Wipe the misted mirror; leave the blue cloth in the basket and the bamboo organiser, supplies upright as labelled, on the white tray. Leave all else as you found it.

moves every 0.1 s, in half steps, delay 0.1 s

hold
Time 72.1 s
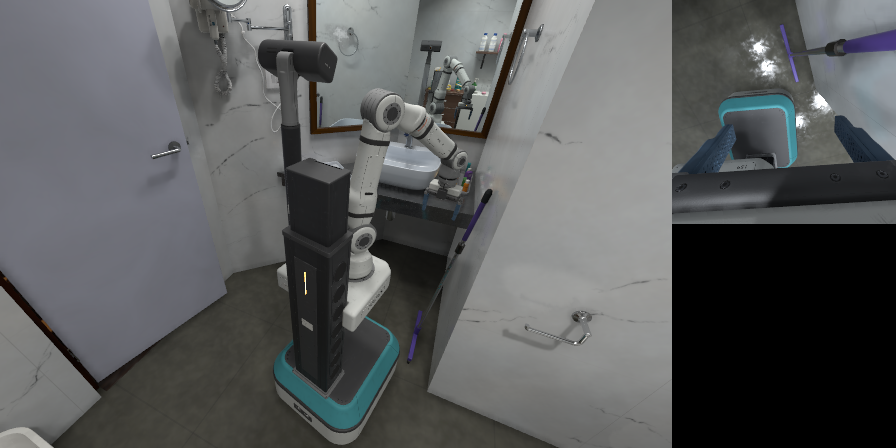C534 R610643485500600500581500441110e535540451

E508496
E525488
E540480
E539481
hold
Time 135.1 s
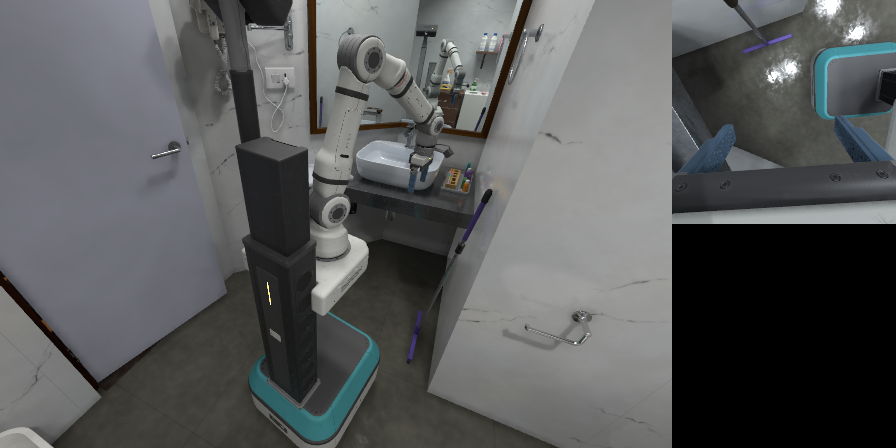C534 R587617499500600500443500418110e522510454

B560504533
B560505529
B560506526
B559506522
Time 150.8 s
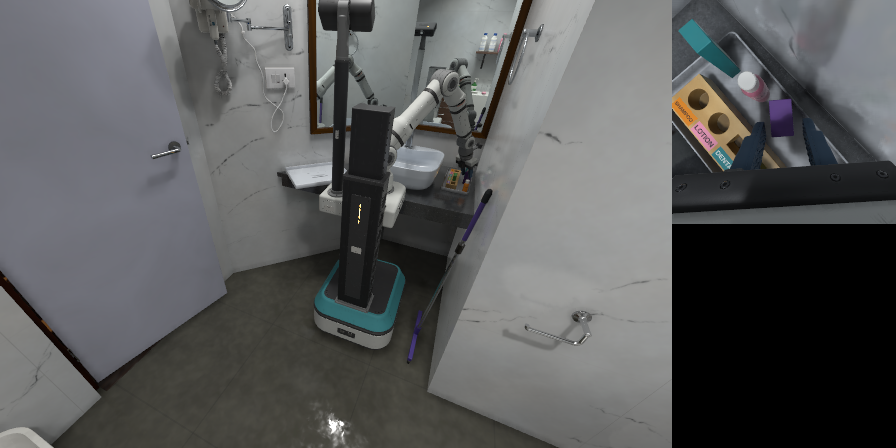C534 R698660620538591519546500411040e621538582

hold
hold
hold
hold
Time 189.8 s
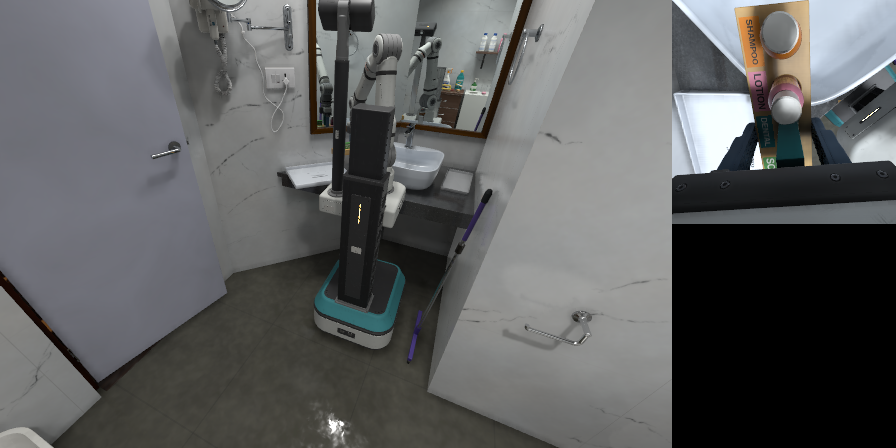C534 R527628632501600500544499410058e551509566

R385498529501506502500
R387500528501506502500
R387506528501506502500
R390516530501506502500
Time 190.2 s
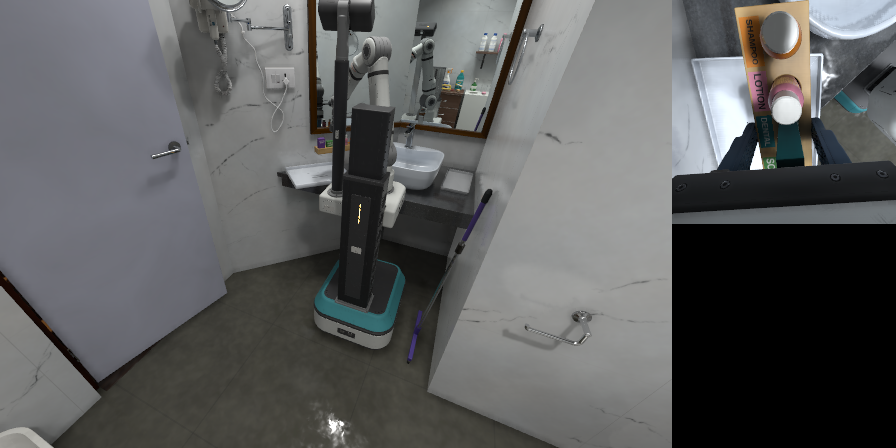C534 R504629638500600500540500408058e541512576

R401534526501506502500
R419552521500506500500
R442568516
R462580512
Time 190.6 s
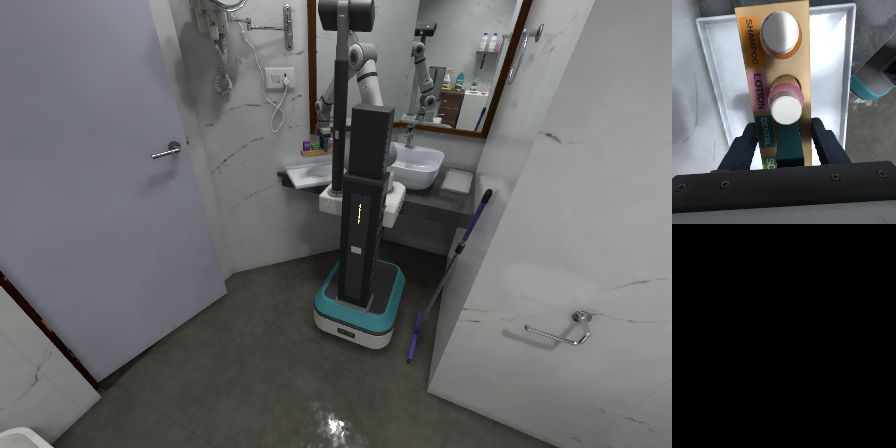C534 R487639642501600500537499407058e529519587

R476588510501500502500
R483588507
R489574504
R492554502
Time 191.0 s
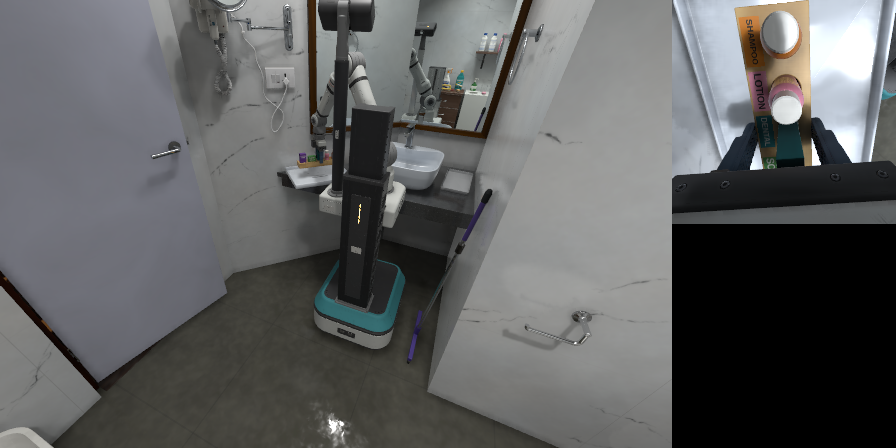C534 R483657644500600500536500407058e520527597

R496528501
hold
hold
hold
hold
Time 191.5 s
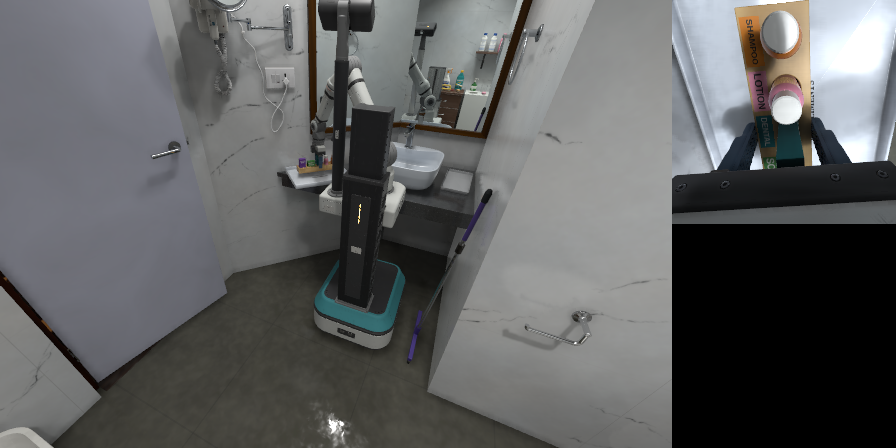C534 R483661644500600500537500407058e518529599

R500502500
R500506500
R500510500
R500510500
R500510500
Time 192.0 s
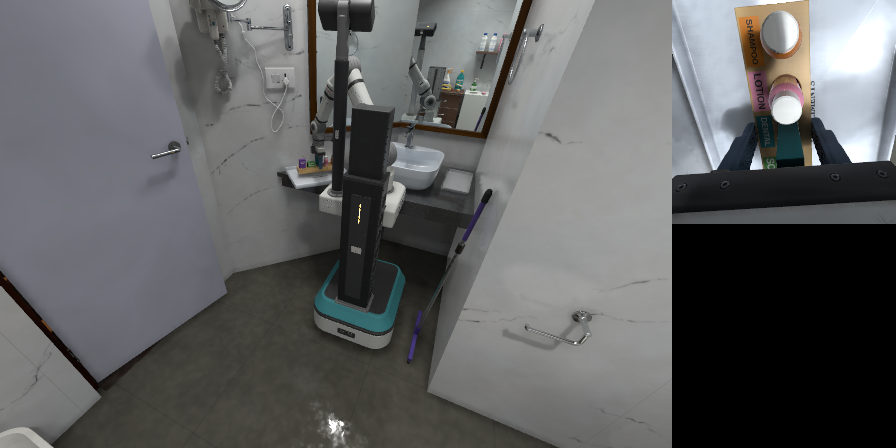C534 R483663644500600500537500407058e517530600

R500508500
R499508498
R501508498
R502510499
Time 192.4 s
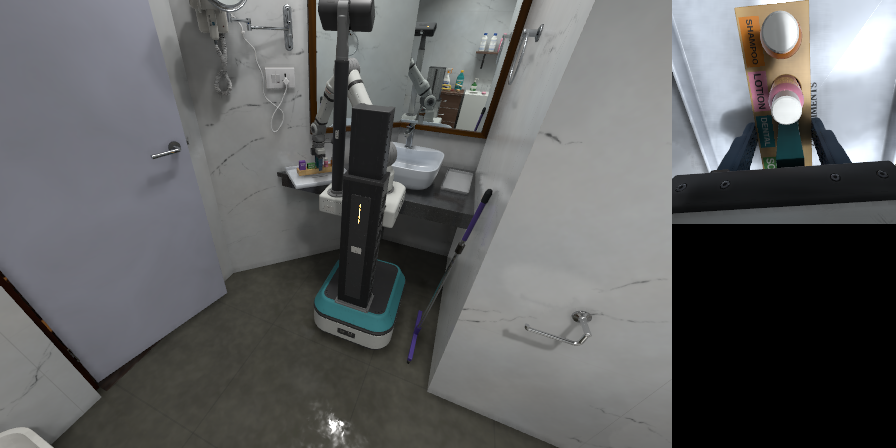C534 R483665644500600500537500407058e516531601

R500510500
R500508500
R500508500
R500508500
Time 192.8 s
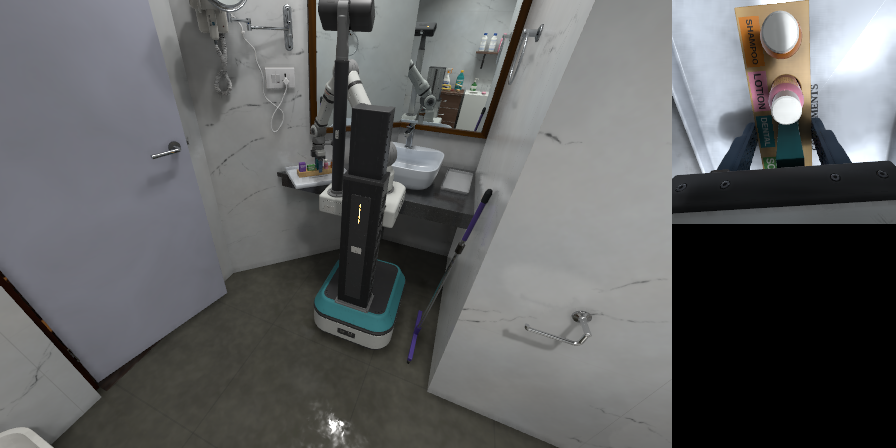C534 R483667644500600500537500407058e515533603

R500508500
R500498500
hold
hold
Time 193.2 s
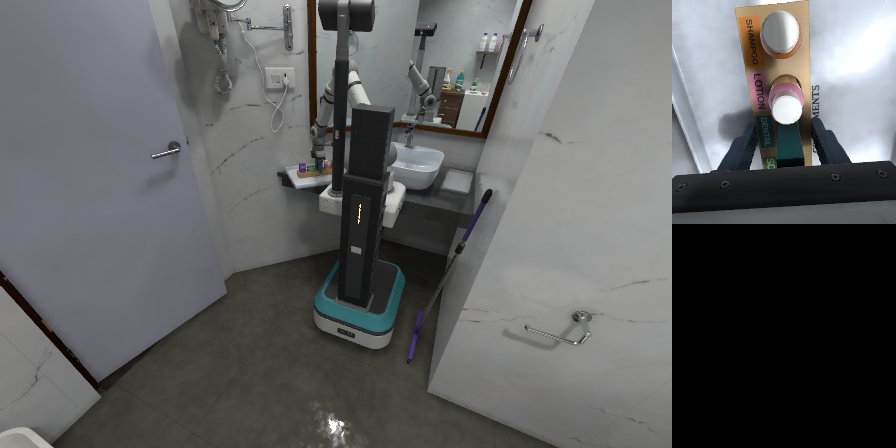C534 R483668644500600500537500407058e515533603

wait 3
R499498498500500500517
R499500498
hold
hold
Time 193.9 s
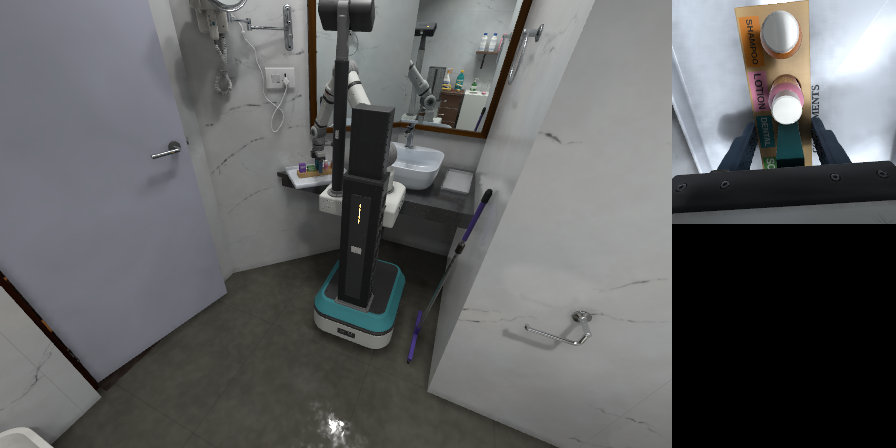C534 R483668644500600500537500407063e515533603

hold
hold
R500500500500500500510
R500486500
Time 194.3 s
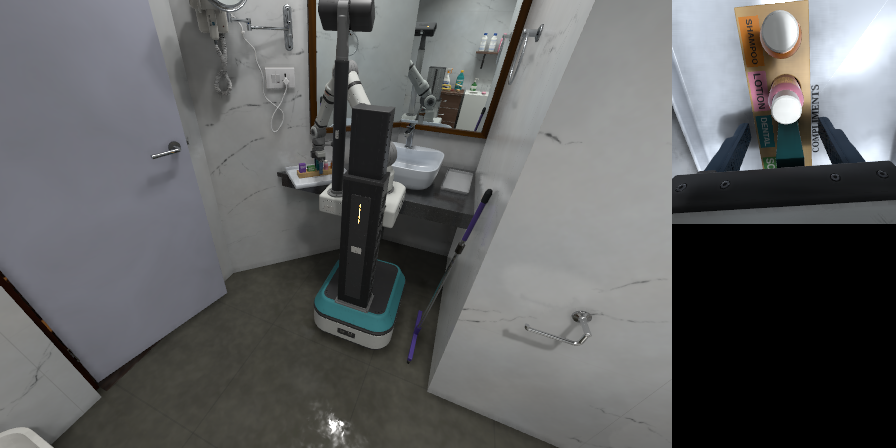C534 R483668644500600500537500407079e515533603

R500468500
R500442500
R500420500
R500404500
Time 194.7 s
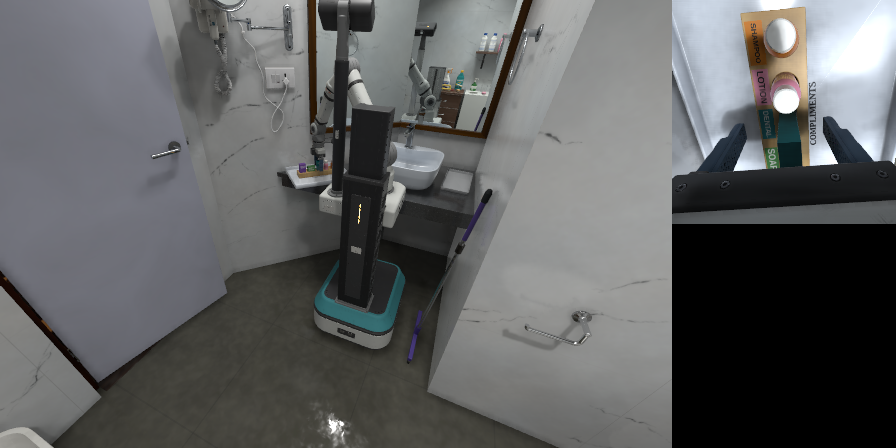C534 R482660644500600500537500407085e519527597

R501400498
R505404488
R511408474
R515412462
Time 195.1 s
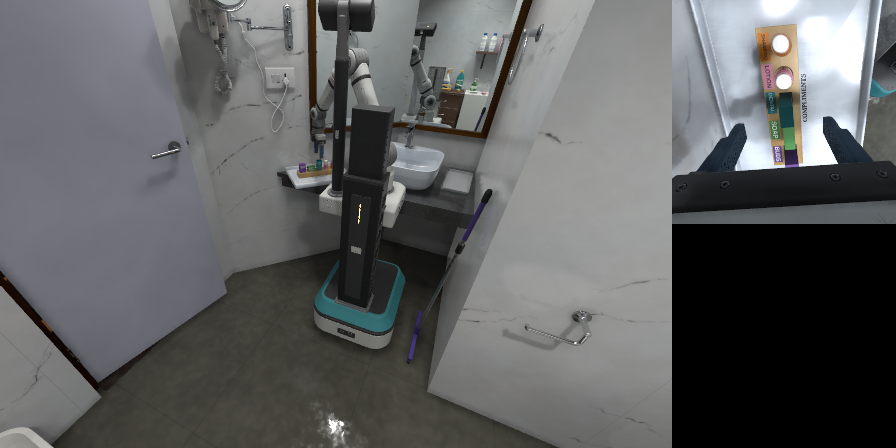C534 R483639642500600500537500407085e528518586

R516416455
R515432462
R512450471
R505472484
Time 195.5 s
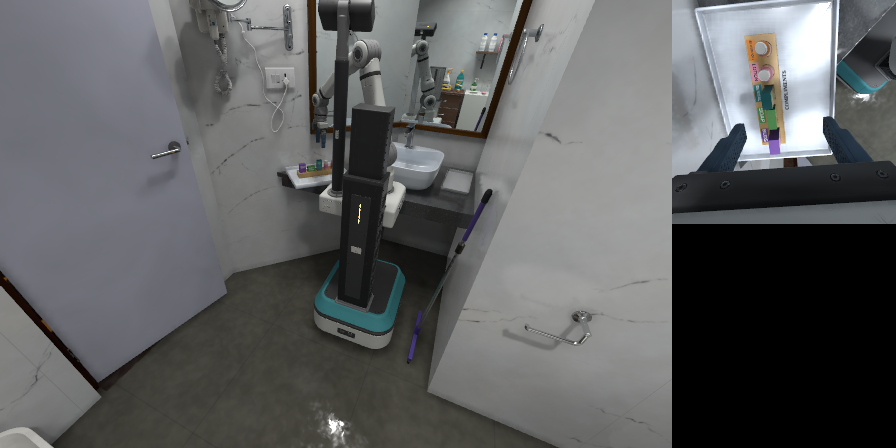C534 R487623634500600501537501407085e537512574

R502490493
hold
hold
hold
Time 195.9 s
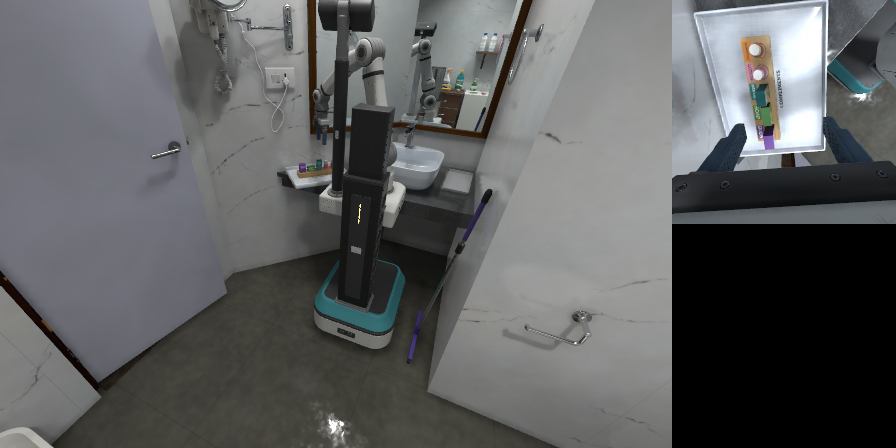C534 R487621632500600500537500407085e537512573

hold
hold
hold
hold
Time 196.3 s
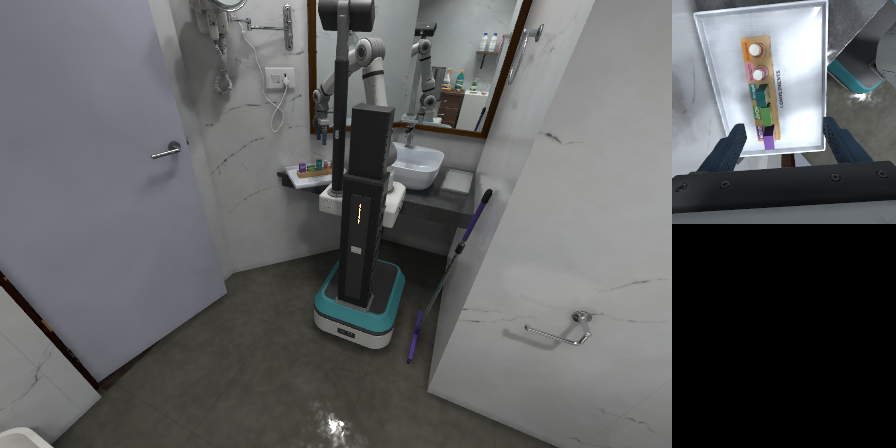C534 R487621632500600500537500407085e537512573

hold
hold
hold
hold
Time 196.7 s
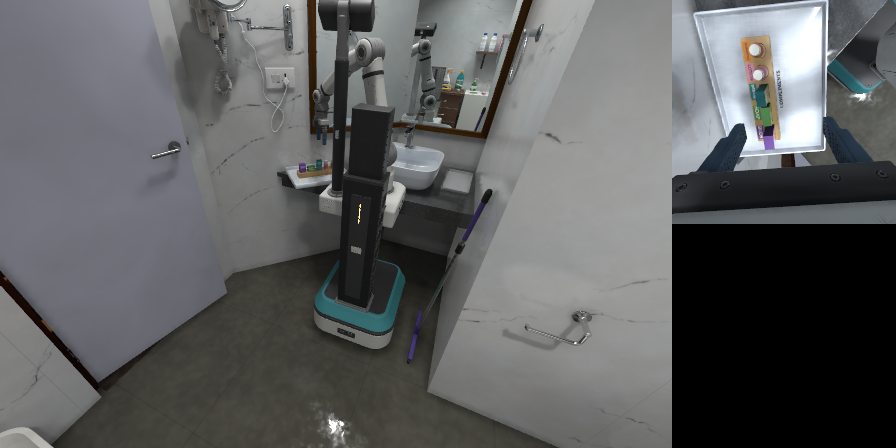C534 R487621632500600500537500407085e537512573

done
